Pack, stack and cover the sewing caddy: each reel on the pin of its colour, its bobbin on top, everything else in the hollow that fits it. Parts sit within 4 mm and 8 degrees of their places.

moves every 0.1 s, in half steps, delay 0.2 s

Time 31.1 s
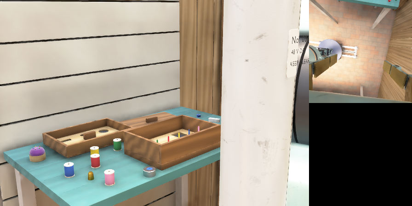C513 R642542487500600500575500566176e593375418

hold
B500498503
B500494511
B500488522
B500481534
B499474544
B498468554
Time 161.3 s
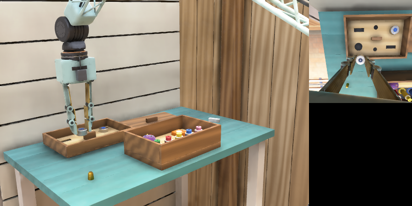C513 R429594554503600498583499556038e497441494

R486534511505488505500
R496518503
hold
hold
hold
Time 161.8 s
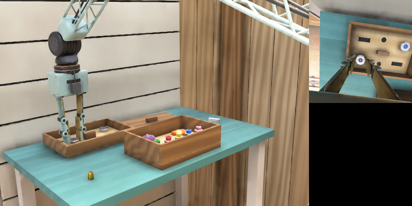C513 R423603558501600500575500566038e494448496

hold
hold
hold
R500502500
R500506500
R500512502
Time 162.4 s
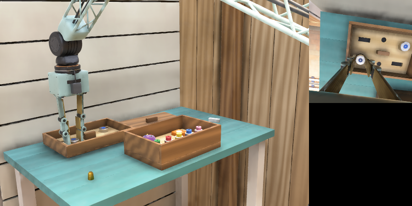C513 R423603558500600500576500566038e494447496

R500512502
R500512500
R500512498
R500510500
hold
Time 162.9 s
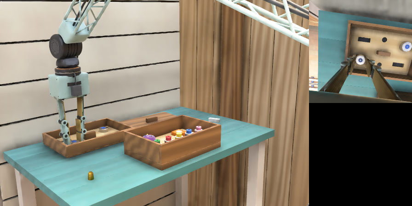C513 R423605558500600500576500566038e494449497

R500500500
hold
hold
R500500500500500500510
R500500500500500500508
hold
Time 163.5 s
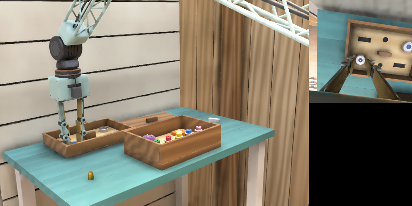C513 R423607558500600500576500566038e494450497

hold
hold
hold
R500488500
R500466500
R504450489
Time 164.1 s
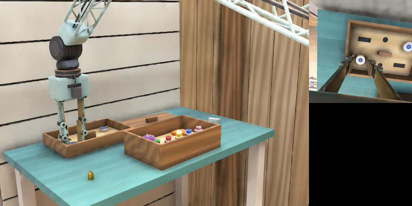C513 R423607558500600500576500566046e494450497

R513448469
R525458443
R535466417
R542476402
R545482395
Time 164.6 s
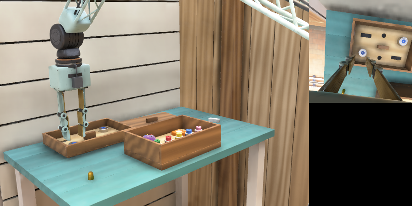C513 R428595548499600501576500565046e498434489

R545488393
R545492393
R545498393
R547502395
R544508399
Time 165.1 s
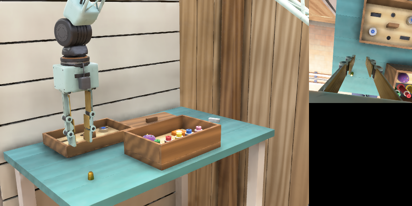C513 R438592523499600502576500565046e502420477

R539516408
R530522428
R520524452
R510520476
R503512491
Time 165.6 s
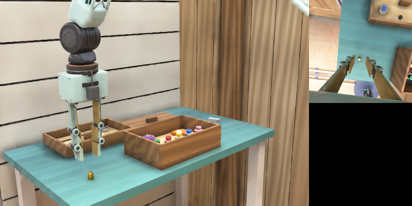C513 R448596500499600502576499565046e502411465

hold
hold
hold
hold
hold
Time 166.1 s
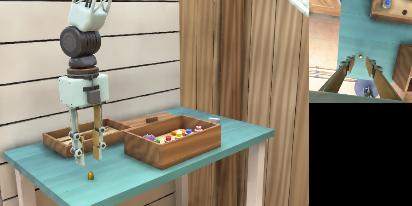C513 R449597499500600500576500566046e501412465

hold
R500516500
R500534500
R500548500
R500546500
R502538500
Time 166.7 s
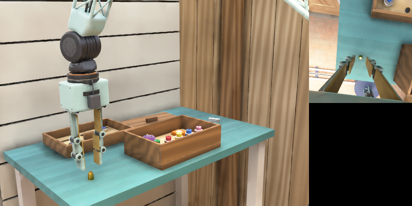C513 R449603499500600500576500566046e499416467

R500530500
R500514500
hold
hold
hold
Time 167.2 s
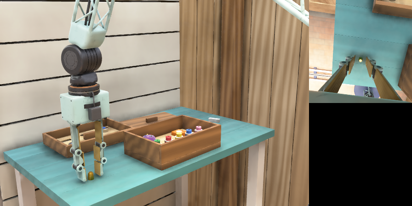C513 R449609499500600500576500566046e496420469

R500502500500500500460
R500500500500500500460
R500500500500500500460
R500500500500500500460
R500500500500500500468
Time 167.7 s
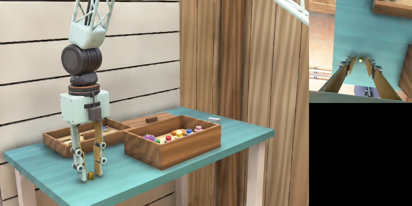C513 R449609499500600500576500566032e496420469

hold
hold
hold
R500498502
R499480516
R496462537
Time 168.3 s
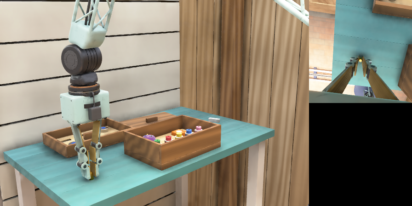C513 R449609499500600500576500566015e496420469

R495452566
R493456592
R492460609
R491466613
R490474611
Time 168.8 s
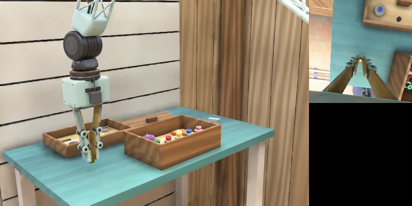C513 R447599517500600499575500566015e503418476

R491480613
R491486615
R489490615
R489500617
R491512613
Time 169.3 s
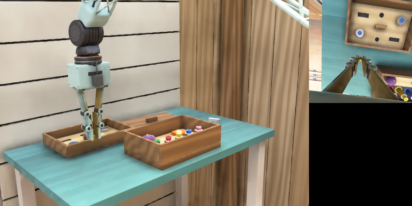C513 R445593543501600498575500566015e506424487

R493530601
R494542582
R494546552
R498542525
R499526506
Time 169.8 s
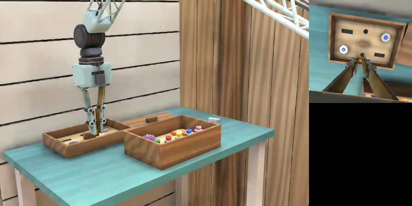C513 R443600569501600498576501566015e506442504

hold
hold
hold
hold
hold
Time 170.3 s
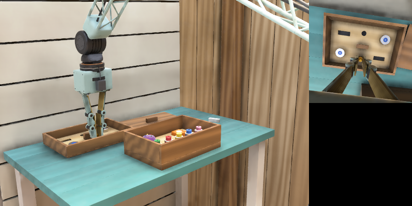C513 R443603570500600500576500566015e505443504

hold
R500504500
R500508500
R500512500
R502512500
R500512500
R500512500
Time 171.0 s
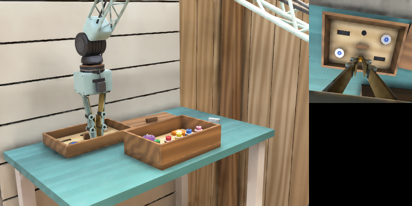C513 R443605570500600500576500566015e505444505

R500510500
hold
hold
R500500500500500500517
hold
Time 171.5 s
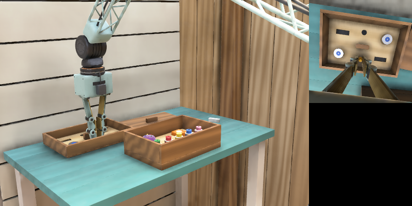C513 R443607570500600500576500566015e504445505

hold
hold
hold
hold
R500496500
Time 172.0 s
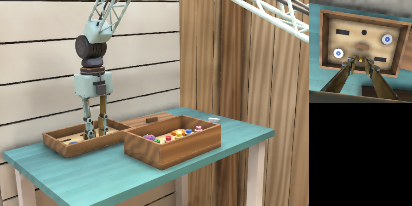C513 R443607570500600500576500566033e504445505

R500476500
R502454502
R520444509
R539450518
R570464531
R590470542
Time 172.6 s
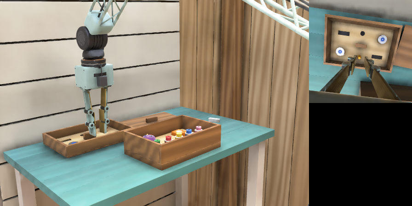C513 R445598571500600501576499566033e507440504

R606478549
R606482551
R606486549
R606490549
R606492551
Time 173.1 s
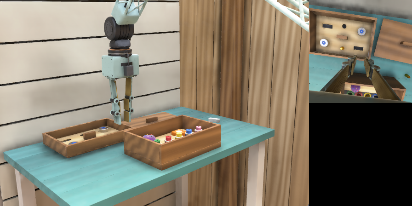C513 R472591584499600500576501566033e525430511

R608496551
R608500549
R608500549
R606500549
R608504549
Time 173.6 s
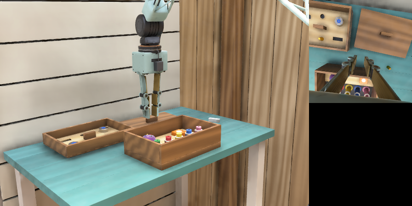C513 R499590597499600500575501566033e542427519

R606508549
R606512549
R597516547
R586522540
R560526529
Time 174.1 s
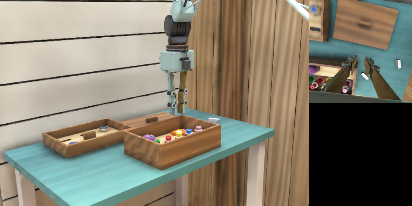C513 R524592608499600499575501566033e555428525

R535526516
R515516506
hold
hold
hold
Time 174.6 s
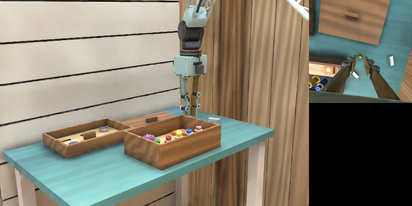C513 R536597613500600500576501566033e562432531

hold
hold
hold
R500516500
R498534500
R498548498
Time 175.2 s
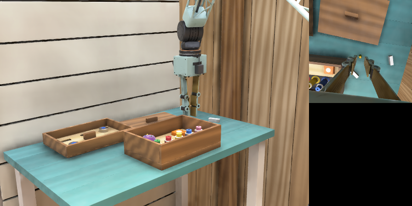C513 R535597613500600500576500566033e562432531

R498548498
R500538500
R500530502
R502514500
hold
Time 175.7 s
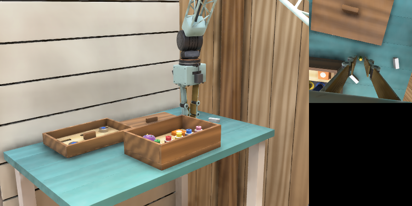C513 R535609613500600500576500566033e560440535

hold
hold
R498500500500500500467
hold
R500500500
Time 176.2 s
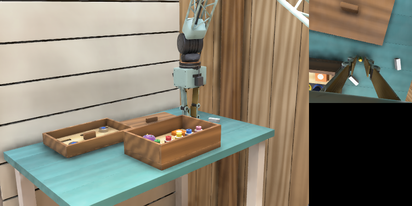C513 R535610613500600500576500566033e561440535

hold
hold
hold
R496496501
R479482497
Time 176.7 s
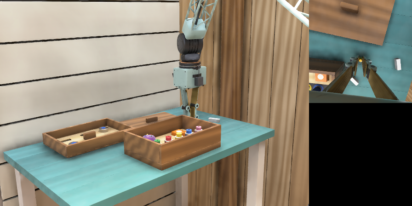C513 R535610613500600500576500566015e560440535

R456468491
R426462484
R403466480
R389474478
R387478478
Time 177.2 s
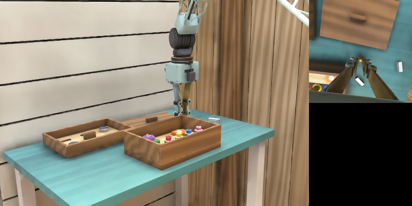C513 R522602610500600500576500565015e553436530

R387482478
R387484476
R387486476
R385488477
R385490479
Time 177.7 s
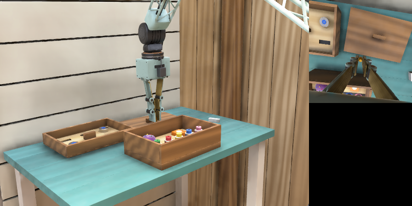C513 R495598605501600500576499565015e539438525

R385494477
R385496477
R385498477
R385500479
R385504477
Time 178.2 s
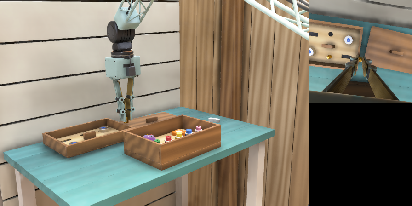C513 R462595598502600500576499565015e519447518

R385508479
R387514478
R395522481
R412528482
R439532488
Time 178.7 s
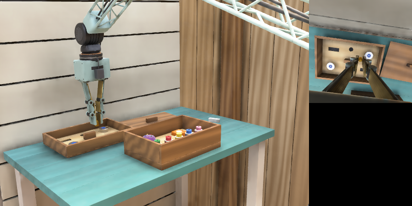C513 R433598593502600499576499565015e503462514

R464532494
R486522498
hold
hold
hold
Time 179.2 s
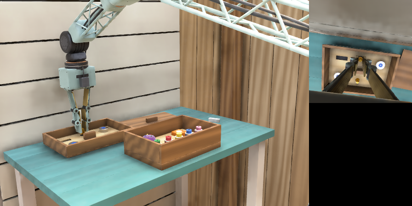C513 R424604591501600500576499566015e498470513

hold
hold
hold
R500502500
R498508502
R498512502
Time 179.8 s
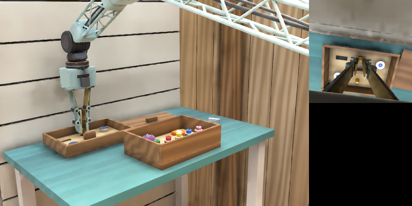C513 R424604591500600500576500566015e498469513

R500514500
R500510500
R500508500
R500508500
hold
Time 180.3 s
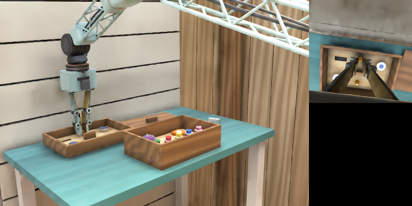C513 R424607591500600500576500566015e497471514

R500502500
hold
hold
R500502500500500500510
R500502500500500500508
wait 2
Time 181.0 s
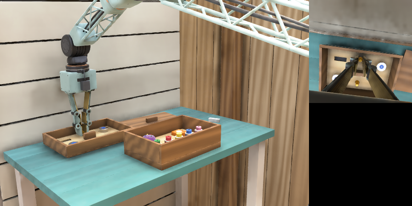C513 R424607591500600500576500566016e497471514

R500486500
R500464500
R506448501500494500500
R516450499500486500500
R541458501498480500500
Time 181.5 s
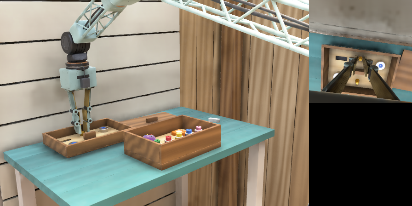C513 R424603591500600500575500566024e498470513

R571456500498476500500
R597454500500476500500
R608458500500478500500
R609464500498480498500
R612470501497482496500
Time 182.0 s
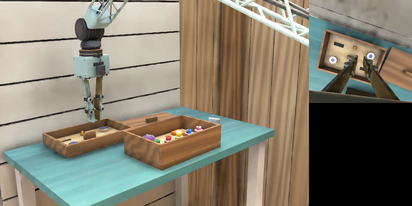C513 R443590591498600501560500580024e511447512

R613474499497482496500
R613474499497484496500
R614478501497484496500
R614480501497484496500
R614484501497486494500
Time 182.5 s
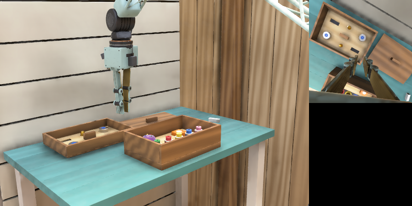C513 R472584591498600501546500589024e528429512

R616486501497486494500
R614488501499484496500
R616492501499484496500
R616496501497484496500
R614500501497484496500
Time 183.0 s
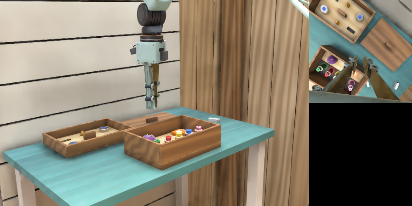C513 R502580591498600501533500594024e545417512

R616504501499484496500
R614510501499482496500
R612520501499480496500
R610532502497478496500
R597546500499478496500
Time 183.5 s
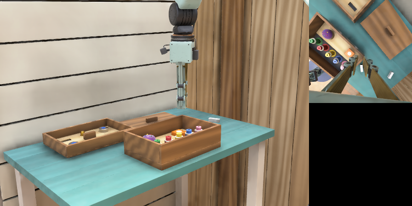C513 R531582591499600500518500598024e561412514

R575560502499478496500
R549562500500480498500
R525552502502486498500
R510534498502492498500
R500514498502496498500
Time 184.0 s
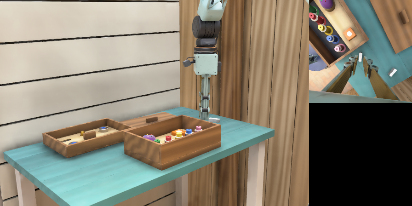C513 R548594592499600499501501600024e569416521

R500504500
hold
hold
hold
hold
hold
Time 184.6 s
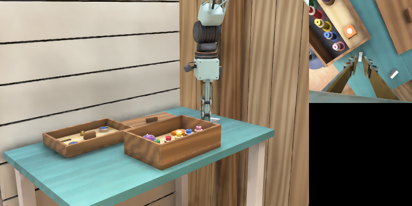C513 R549598592500600500498500600024e569419523

R500516500500500500507
R500532500
R500548500
R500548500
R500538500
R500528500
